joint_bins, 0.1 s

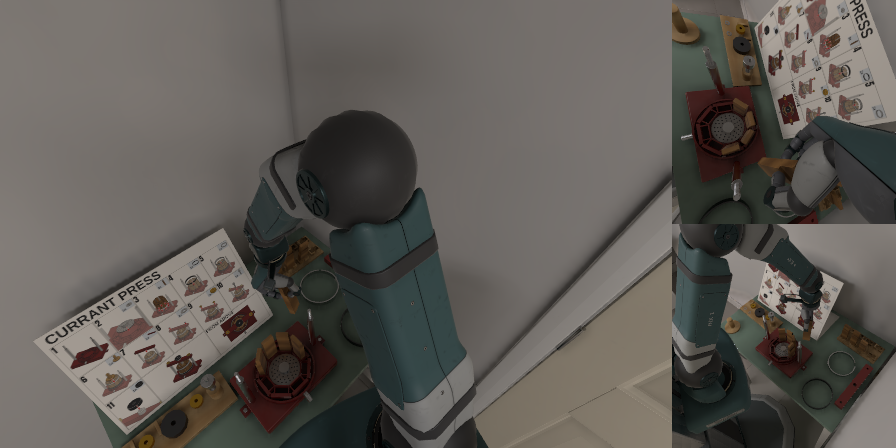R joints -16 21 123 30 -40, 429 94 205, -26 -48 -84, 50 68 -54, 9, tips 18 26 106, 19 55 107, 6 44 66. Torso joints 702. Base. Camera 14 143 875, 64 -26 -72, -38 -93 0

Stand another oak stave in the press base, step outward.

121 123 140 123 125 18 128 128 128 128 128 128 128 128 128 128 128 128 128
